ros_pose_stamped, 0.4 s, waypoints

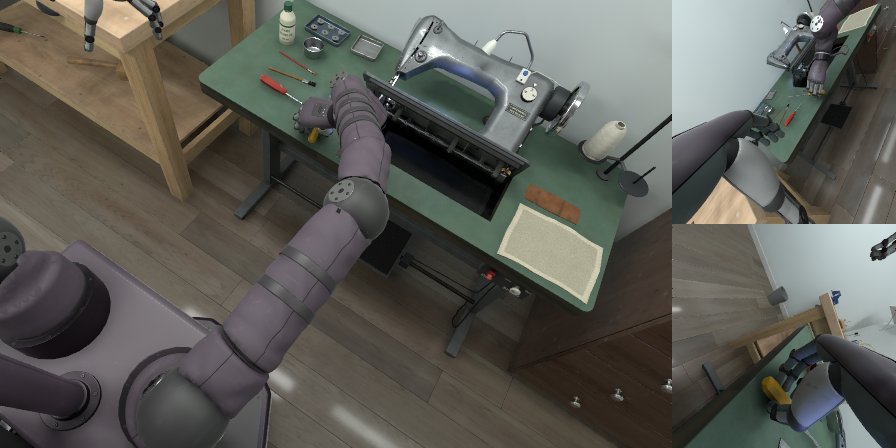R 754 39 779, 39 18 -90, -31 95 6, 21, tips 15 22 140, 21 59 140, 4 58 140, -12 49 134, -27 55 120. L 519 379 1024, 0 0 -100, -88 48 0, 114, tips 15 25 137, 21 -109 140, 4 -110 141, -13 -110 136, -28 -109 119. Camera 80 -315 1646, 47 16 -87, 53 -84 14
right_pose: {position: {x: 0.7540, y: 0.0393, z: 0.7793}, orientation: {x: -0.146, y: 0.964, z: 0.062, w: 0.213}}
right_gripper: {position: 0.0212}
right_thumb: {thumb_x: 0.0147, thumb_y: 0.0221, thumb_z: 0.1402}
right_index: {index_x: 0.0214, index_y: 0.0590, index_z: 0.1403}
right_middle: {middle_x: 0.0037, middle_y: 0.0575, middle_z: 0.1403}
right_ring: {ring_x: -0.0117, ring_y: 0.0494, ring_z: 0.1338}
right_little: {little_x: -0.0272, little_y: 0.0552, little_z: 0.1204}
left_pose: {position: {x: 0.5191, y: 0.3790, z: 1.0240}, orientation: {x: -0.511, y: 0.860, z: 0.001, w: 0.000}}
left_gripper: {position: 0.1142}
left_thumb: {thumb_x: 0.0147, thumb_y: 0.0246, thumb_z: 0.1373}
left_index: {index_x: 0.0210, index_y: -0.1095, index_z: 0.1405}
left_middle: {middle_x: 0.0041, middle_y: -0.1097, middle_z: 0.1409}
left_ring: {ring_x: -0.0128, ring_y: -0.1101, ring_z: 0.1361}
left_little: {little_x: -0.0278, little_y: -0.1094, little_z: 0.1190}

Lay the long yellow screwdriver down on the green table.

right_pose: {position: {x: 0.7541, y: 0.0396, z: 0.7794}, orientation: {x: -0.146, y: 0.964, z: 0.062, w: 0.213}}
right_gripper: {position: 0.0405}
right_thumb: {thumb_x: 0.0146, thumb_y: 0.0130, thumb_z: 0.1391}
right_index: {index_x: 0.0214, index_y: 0.0687, index_z: 0.1403}
right_middle: {middle_x: 0.0037, middle_y: 0.0697, middle_z: 0.1403}
right_ring: {ring_x: -0.0123, ring_y: 0.0687, ring_z: 0.1354}
right_little: {little_x: -0.0272, little_y: 0.0714, little_z: 0.1205}
left_pose: {position: {x: 0.5190, y: 0.3790, z: 1.0241}, orientation: {x: -0.511, y: 0.860, z: 0.001, w: 0.000}}
left_thumb: {thumb_x: 0.0147, thumb_y: 0.0247, thumb_z: 0.1379}
left_index: {index_x: 0.0209, index_y: -0.1096, index_z: 0.1404}
left_middle: {middle_x: 0.0042, middle_y: -0.1098, middle_z: 0.1409}
left_ring: {ring_x: -0.0127, ring_y: -0.1098, ring_z: 0.1358}
left_little: {little_x: -0.0278, little_y: -0.1112, little_z: 0.1180}
